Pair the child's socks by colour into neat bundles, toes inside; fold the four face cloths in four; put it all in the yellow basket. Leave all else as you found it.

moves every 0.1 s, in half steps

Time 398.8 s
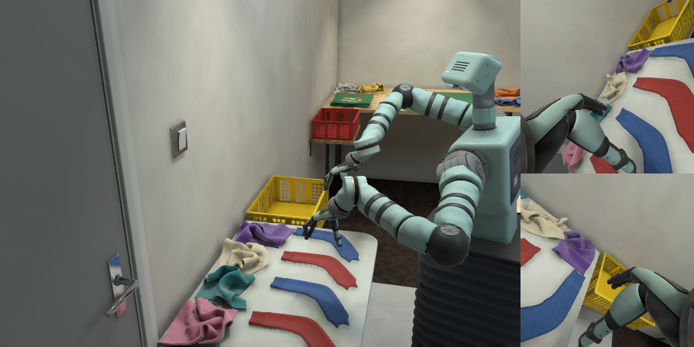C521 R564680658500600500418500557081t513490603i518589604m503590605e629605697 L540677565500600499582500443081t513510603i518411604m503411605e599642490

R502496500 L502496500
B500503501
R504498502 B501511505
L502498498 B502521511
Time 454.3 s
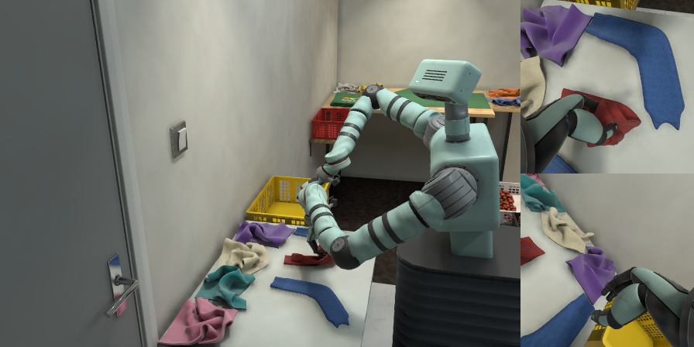C521 R539695660500600500402500521027t513520604i518559605m503559605e603605698 L547714608555574461559433455001t518460601i517432607m502460606e554675542

L492498503490488485500
L492498503490488485500
L490498503488490485500
L490498503488490485500e485470526
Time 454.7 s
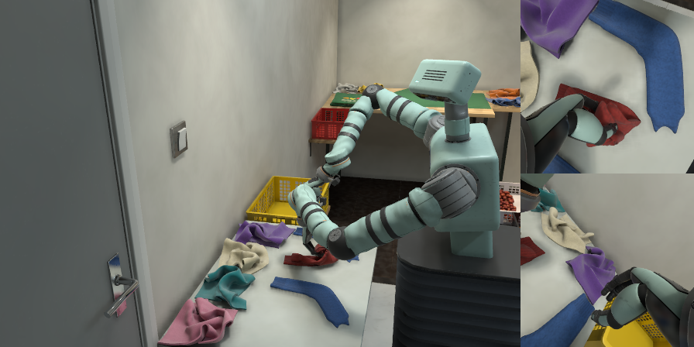C521 R539695660500600500402500521027t513520604i518559605m503559605e603605698 L546714609567563460553422466001t518460601i517432607m502460606e553671547

L492496503490488485500e486470524
L492496501491488487500
L492496501493490489500
L496498500493492491500
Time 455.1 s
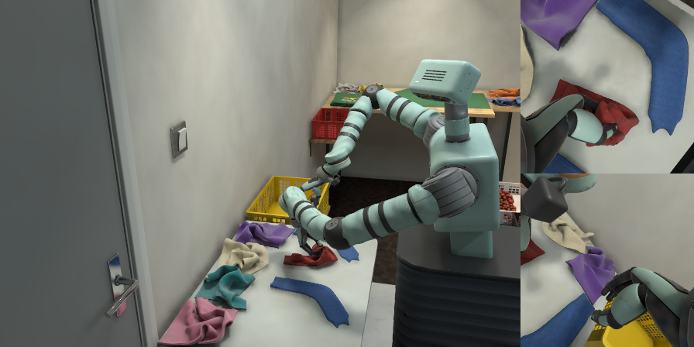C521 R539695660500600500402500521027t513520604i518559605m503559605e603605698 L544714610576552462547415476001t519460601i517432607m502461606e551666552

L498498500495494494500
hold
L502496498500500500500
L502496498
L502496498500500500500
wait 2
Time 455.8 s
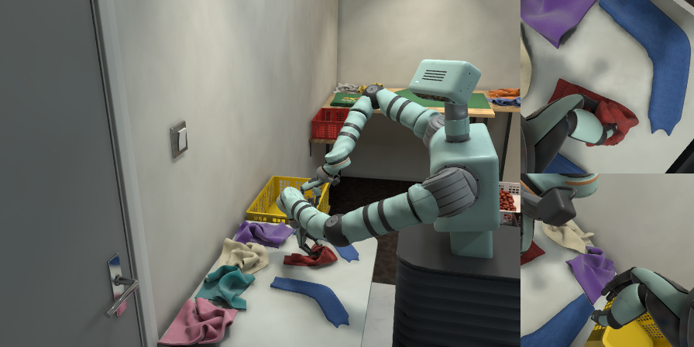C521 R539695660500600500402500521027t513520604i518559605m503559605e603605698 L544714610578550463545414478001t519460601i517432607m502461606e551665554

L500496498
Lt496498499i500502499m502503497
L500498498t495511502i500503499m501490500
L500498500t494522503i500503498m500482500
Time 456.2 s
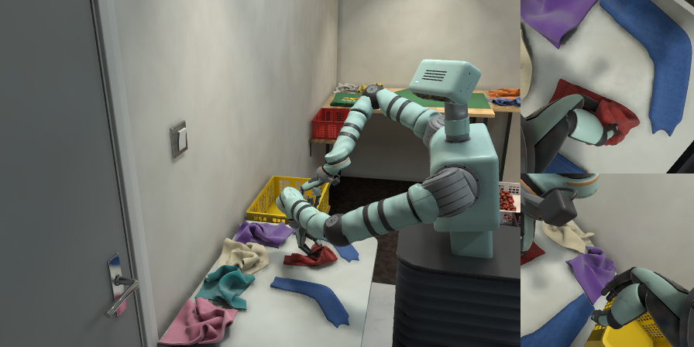C521 R539695660500600500402500521027t513520604i518559605m503559605e603605698 L543714611578550463545414479006t518464601i517435606m503455606e551665554

L500496500t494525504i500503499m501481500
L498496498t495521502m502482499
Lt498509500m501491499
L500496498t500502500m500497500
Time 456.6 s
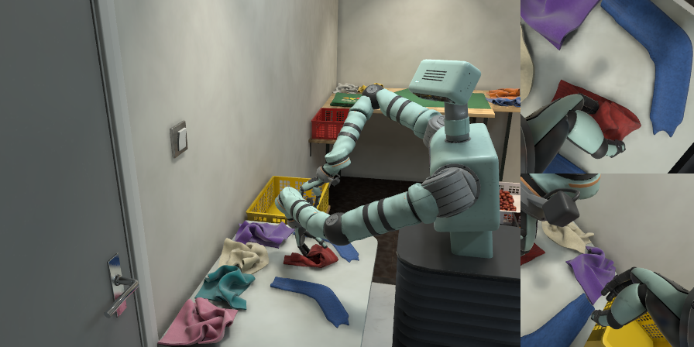C521 R539695660500600500402500521027t513520604i518559605m503559605e603605698 L543714611578550463545414478037t512486604i517437605m504436605e551664555

L500496498t500498500
L500496498
Lt500499500
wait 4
L502496496
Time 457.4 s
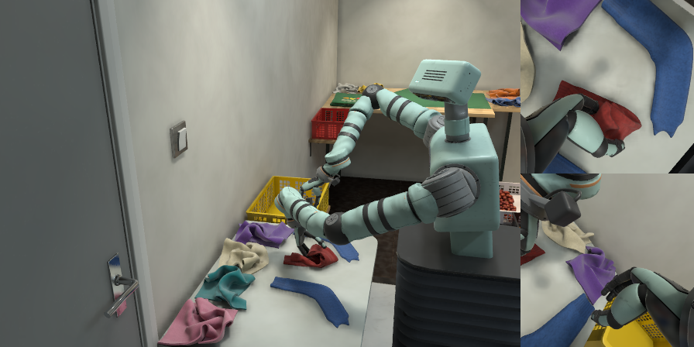C521 R539695660500600500402500521027t513520604i518559605m503559605e603605698 L542714611578550463545414478035t513485604i517437605m503437605e551664555

hold
hold
hold
L494494501
L485490506
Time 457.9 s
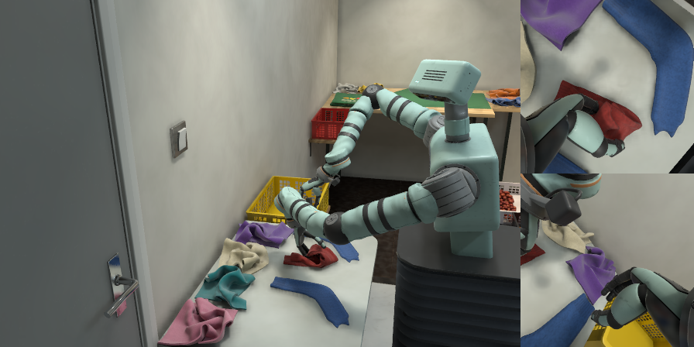C521 R539695660500600500402500521027t513520604i518559605m503559605e603605698 L541714611578550463545414478035t513485604i517437605m503437605e551664556

L477486508
L473482511
L475478509503500506500
L478474504505498512500
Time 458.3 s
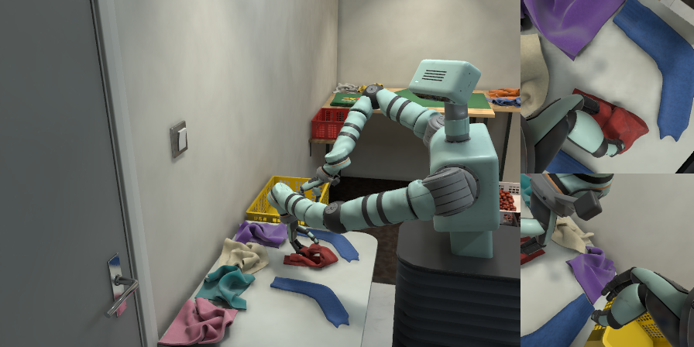C521 R539695660500600500402500521027t513520604i518559605m503559605e603605698 L535711614578551463546414478035t513485604i517437605m503437605e551658562

L480468500508498519500
L481466496511496525500
L485464492513496527500
L487462489513496529500
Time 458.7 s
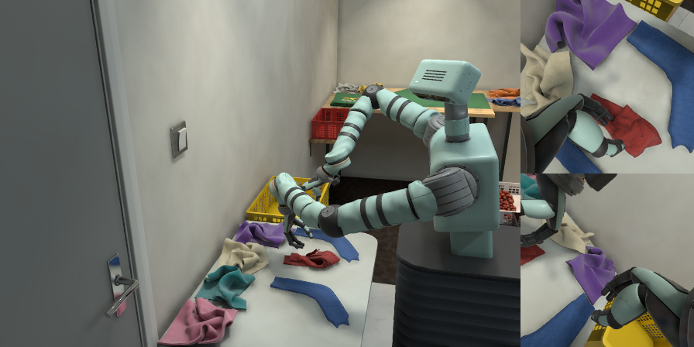C521 R539695660500600500402500521027t513520604i518559605m503559605e603605698 L530704614568567470561426473035t513485604i517437605m503437605e547658553

L489464489513496527500
L493466489513496527500
L497470486511496527500
L501472486509494527500
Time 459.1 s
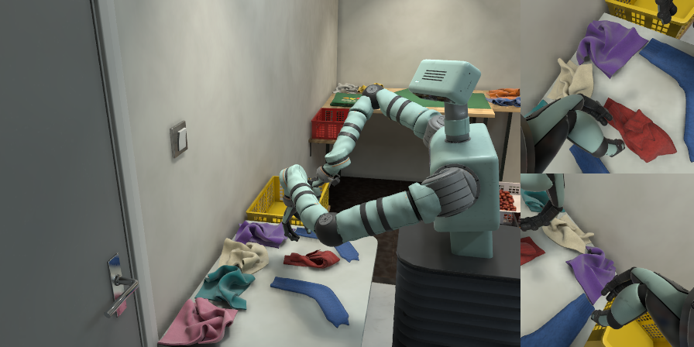C521 R539695660500600500402500521027t513520604i518559605m503559605e603605698 L528698612552583479577444469035t513485604i517437605m503437605e544659543

L504474485511494525500e499510468
L504476485511494525500e501512470
L504480485509492525500e499508474
L505484487506494521500
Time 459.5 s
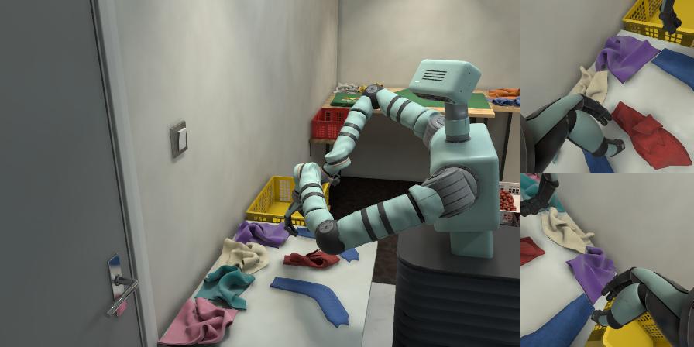C521 R539695660500600500402500521027t513520604i518559605m503559605e603605698 L528694609534593488588464470035t513485604i517437605m503437605e543660535

L507486489506496517500
L507488491505496514500
hold
hold
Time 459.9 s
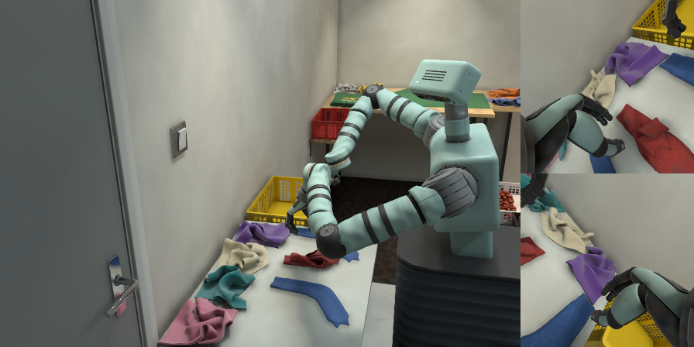C521 R539695660500600500402500521027t513520604i518559605m503559605e603605698 L528692608525597493592474471035t513485604i517437605m503437605e543661532

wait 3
L502498498
hold
hold
L514498499500504504500t500497500i501503500m500503500
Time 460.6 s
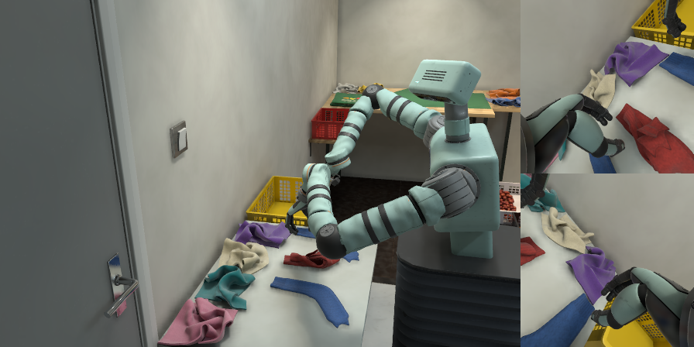C521 R539695660500600500402500521027t513520604i518559605m503559605e603605698 L528692608525597492592474471035t513485604i517437605m503437605e543661532

L530500497503510508500i500502500m500501500
L542504494505514510500t501490498i500506499m500503499
L548506493507516509500t500499500i500501500m500501500
L552512493507518511500t500493499i500505499m500504499
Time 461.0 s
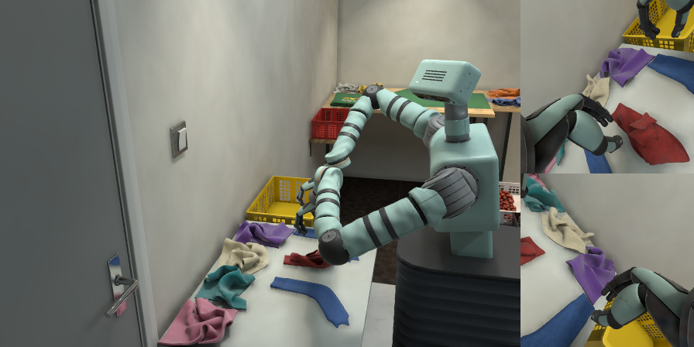C521 R539695660500600500402500521027t513520604i518559605m503559605e603605698 L536694607518598494590481461025t513478604i518442605m503439605e545665529

L552518493508522515500t500503501i500499501m500501501
L548524493508522515500
L542526494507522513500i500498500m500499500
L533526492507522513500
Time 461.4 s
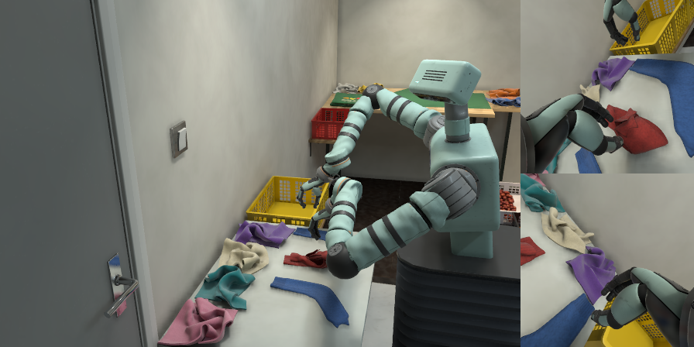C521 R539695660500600500402500521027t513520604i518559605m503559605e603605698 L546699606505600498584494446027t513481605i518441606m503440606e549672523

L527530493507520513500
L521538494505518510500
L517544492505516506500
L512548495504514504500
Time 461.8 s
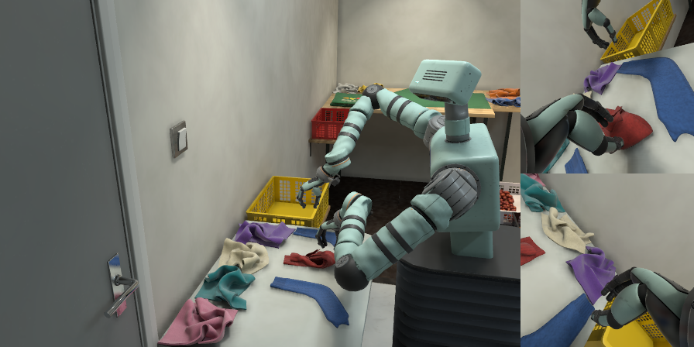C521 R539695660500600500402500521027t513520604i518559605m503559605e603605698 L550708605498600502575503434028t513481605i518441605m503440605e554676517

L508550497504512504500
L504544498
L502538498
L502530498
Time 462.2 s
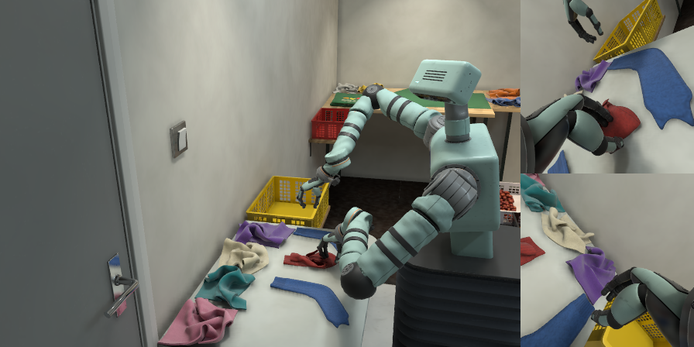C521 R539695660500600500402500521027t513520604i518559605m503559605e603605698 L551719605496600504571505430028t513481605i518441605m503440605e557679513

L500522498
L502510500
Li500499501
Li500498501m500499501
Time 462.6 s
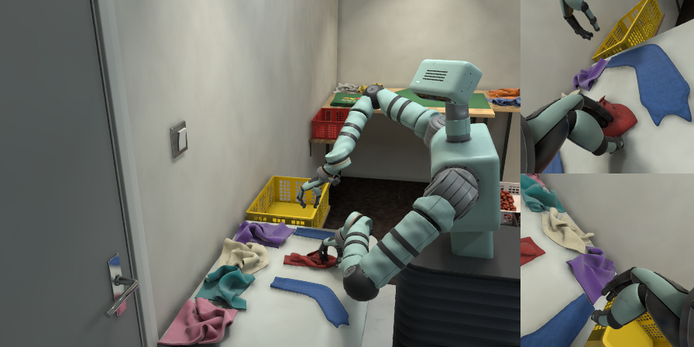C521 R539695660500600500402500521027t513520604i518559605m503559605e603605698 L551721605496600504571506430028t513481605i517441605m503441604e558680513

hold
Lm500499502
Lt500497500i500501500m500501501
Lt500494500i500504500m500504501
L502506498m500505500
Lt500495500i500504500
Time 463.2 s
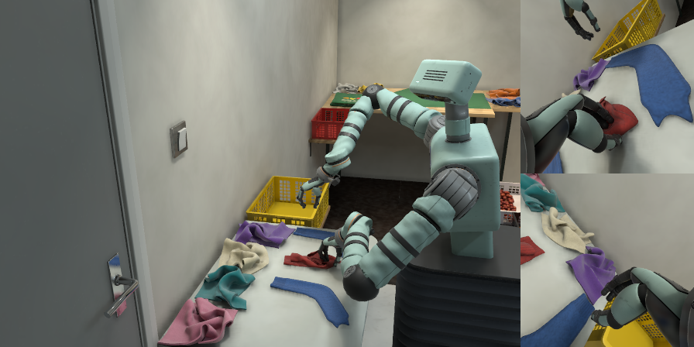C521 R539695660500600500402500521027t513520604i518559605m503559605e603606698 L551721605495600504571506430019t513476605i517444605m503444605e558680513

Lt500496500i500504500m500505500
Lt500495500i500504501
Lt499495500i500504501m500504501
Lt499495500i500505500m500504501
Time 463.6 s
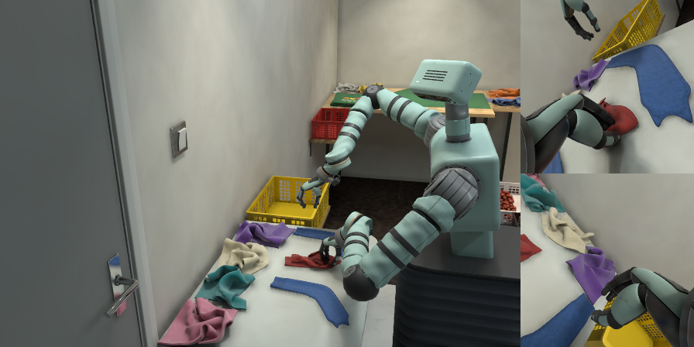C521 R539695660500600500402500521027t513520604i518559605m503559605e603605698 L551721605495600504571506430011t513471605i517448606m503448605e558680513

Lt500495499i500507499m500505500
Lt500494500i500507500m500505500
Li500506500m500505500
Lt500494499i500501499m500501500
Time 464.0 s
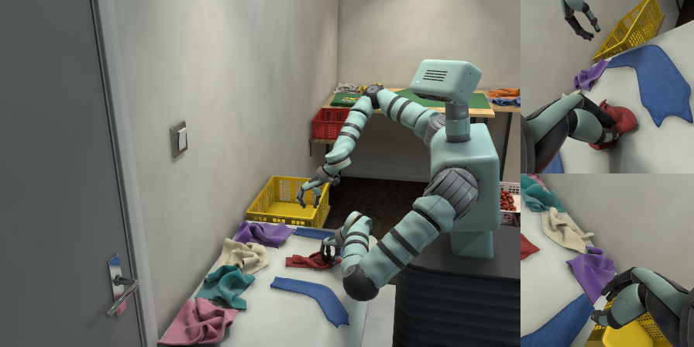C521 R539695660500600500402500521027t513520604i518559605m503559605e603605698 L551721605496600504571506430003t513468606i518453607m503452605e558680513

Lt500492499m500499500
Lt500492499
Lt500494499i500503499m500501500
Lt501490496i500509498m501504499
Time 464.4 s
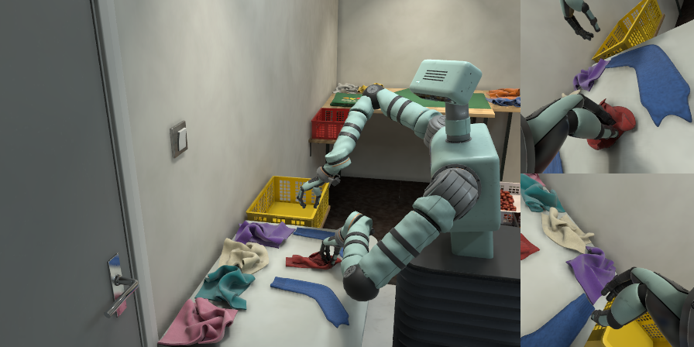C521 R539695660500600500402500521027t513520604i518559605m503559605e603606698 L551721605496600504571506430001t512465606i518452606m503451605e558680513

Lt502481492i499515495m501508498
Lt503476489i499518493m501509497
Lm500508497
hold
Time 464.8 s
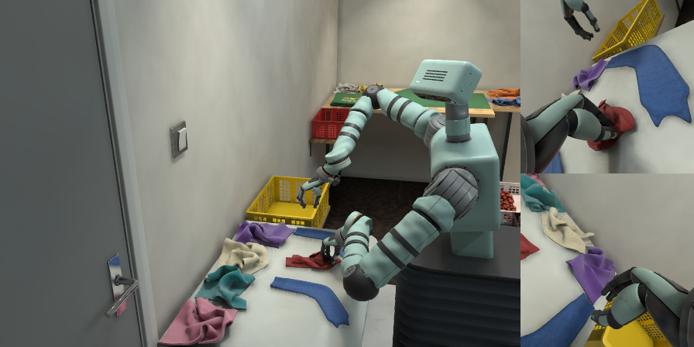C521 R539695660500600500402500521027t513520604i518559605m503559605e603606698 L551721605496600504571506430000t510466605i514454606m503454605e558680513

L500506496
hold
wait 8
L500498498498498496500
L498490500495494494500
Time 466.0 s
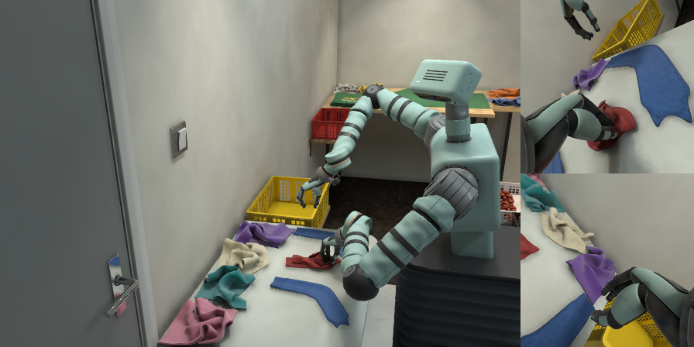C521 R539695660500600500402500521027t513520604i518559605m503559605e603606698 L551720605497600504572505430000t511466605i514454606m503454605e558680514

L494480503493492493500
L494470503491490491500
L492466505491488491500
L491468507491488489500
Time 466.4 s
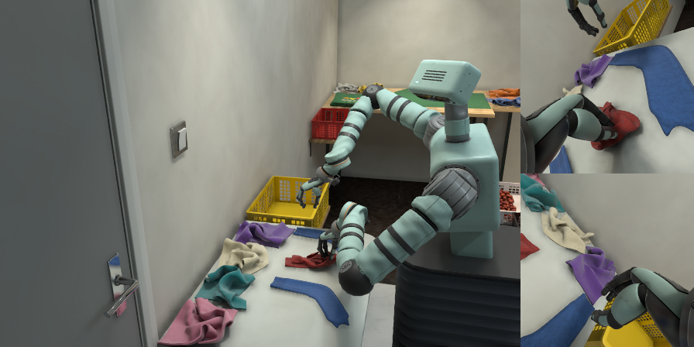C521 R539695660500600500402500521027t513520604i518559605m503559605e603605698 L550715606503600498577496436000t511466605i514454606m503454605e556679518

L489470507493486489500
L486472505493484491500
L483474506493484491500
L481478506493484491500
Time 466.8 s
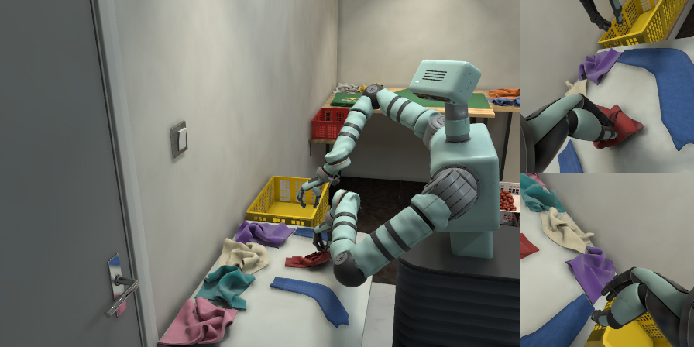C521 R539695660500600500402500521027t513520604i518559605m503559605e603605698 L546710607512599493583486446000t510466605i514454606m503454605e553677525

L479478508495484490500e483478526
L477480507495484492500
L475484507495484492500
L477488507495486492500
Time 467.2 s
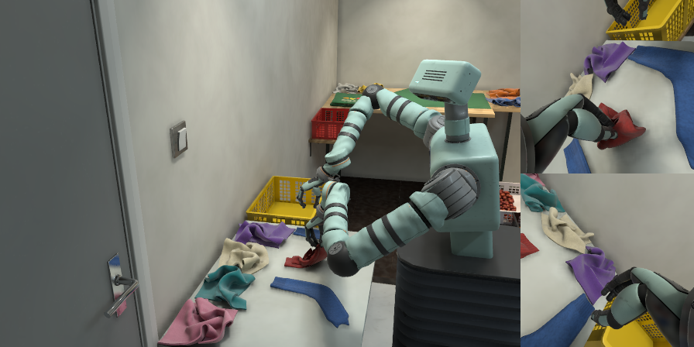C521 R539695660500600500402500521027t513520604i518559605m503559605e603605698 L541706609520598491588478457000t510466605i514454606m503454605e550672530

L483492506495490494500
L488494503498492496500
L494494501
hold
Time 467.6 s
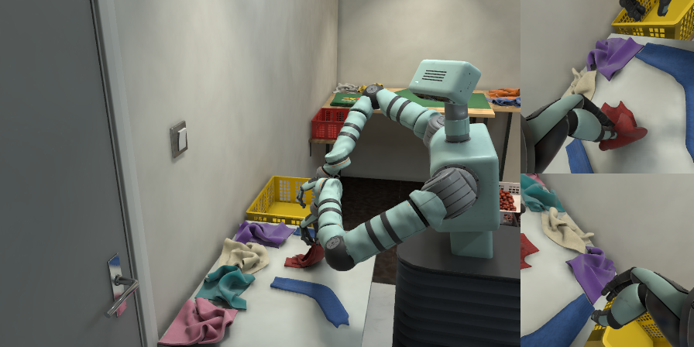C521 R539695660500600500402500521027t513520604i518559605m503559605e603605698 L538705610524597490589474463000t510466605i514454606m503454605e549670533

hold
hold
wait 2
L500496498
L498492496500498500500
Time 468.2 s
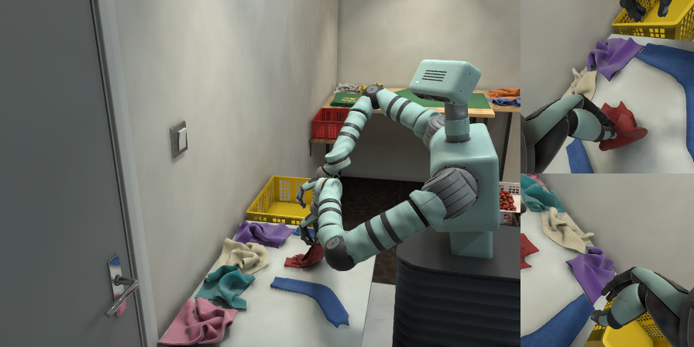C521 R539695660500600500402500521027t513520604i518559605m503559605e603605698 L538705610524597490589474463000t510466605i514454606m503454605e549670533

L496488496500496502500
L492482497500494502500
L489478495502492502500
L487476493502490504500
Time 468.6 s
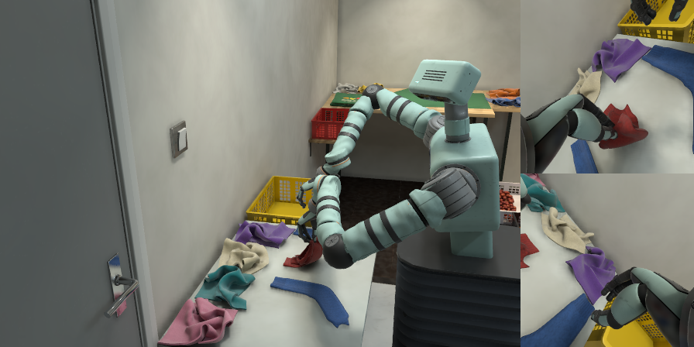C521 R539695660500600500402500521027t513520604i518559605m503559605e603605698 L536702610523597492591476467000t510466605i514454606m503454605e548669532

L485474494500490504500
L485474494500490504500
L485474494500488504500
L485472494500488504500
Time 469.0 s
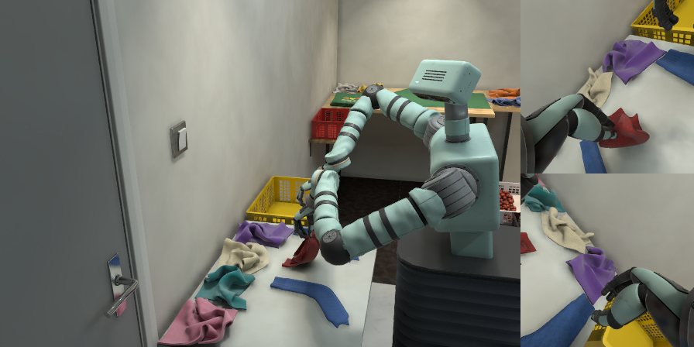C521 R539695660500600500402500521027t513520604i518559605m503559605e603605698 L532697609521598494594479475000t510466605i514454606m503454605e546665532

L485472494500490504500
L487476493500492504500
L489478495500492504500
L492480497500492504500
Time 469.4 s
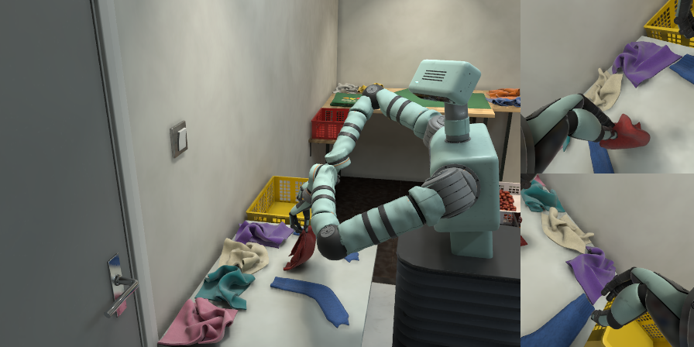C521 R539695660500600500402500521027t513520604i518559605m503559605e603605698 L528692608518598496597482481000t510466605i514454606m503454605e544662533

L494486497
L498492496500498500500
hold
hold
L502496500
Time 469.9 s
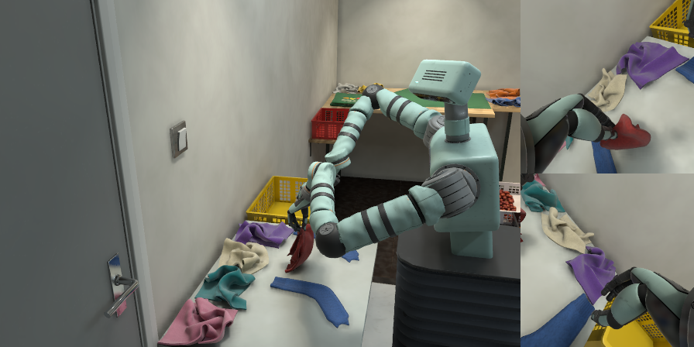C521 R539695660500600500402500521027t513520604i518559605m503559605e603605698 L527690608517598497597482484000t510466605i514454606m503454605e543660533

hold
hold
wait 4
L506500495
L510506495500498500500
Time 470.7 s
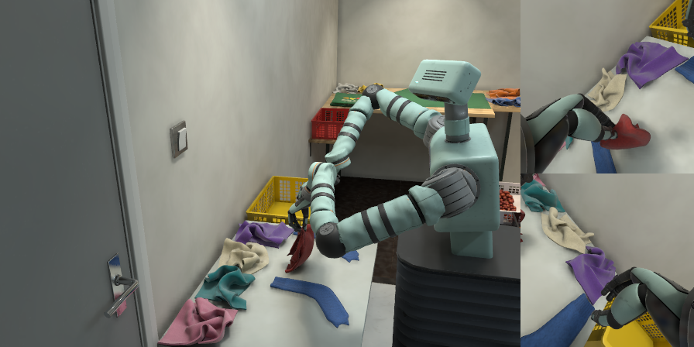C521 R539695660500600500402500521027t513520604i518559605m503559605e603605698 L528691608517598497597482484000t510466605i514454606m503454605e543661533

L512510495
L515512494502498500500
L517516494
L519518494500496500500
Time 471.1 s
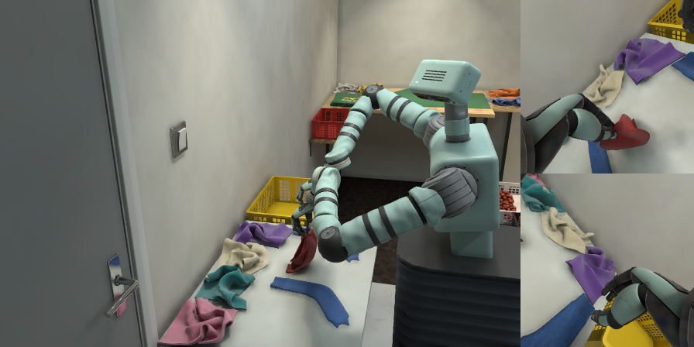C521 R539695660500600500402500521027t513520604i518559605m503559605e603605698 L531695607518598498597482485000t510466605i514454606m503454605e544663531

L519518494
L517518492500498500500e512522497
L517520492
L517520494500500498500
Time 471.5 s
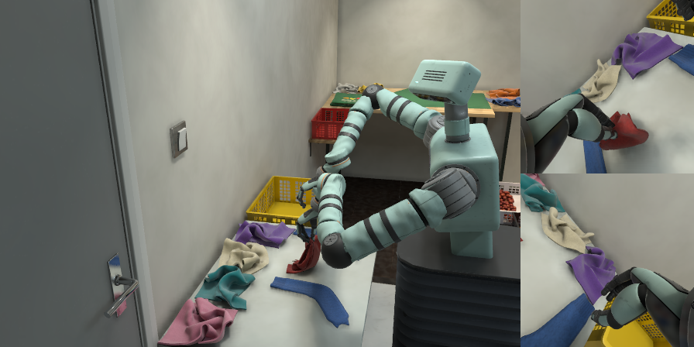C521 R539695660500600500402500521027t513520604i518559605m503559605e603605698 L535700606518598498598482487000t510466605i514454606m503454605e546667530

L517520494500500496500
L517520494
L515518494500500498500
L514514495
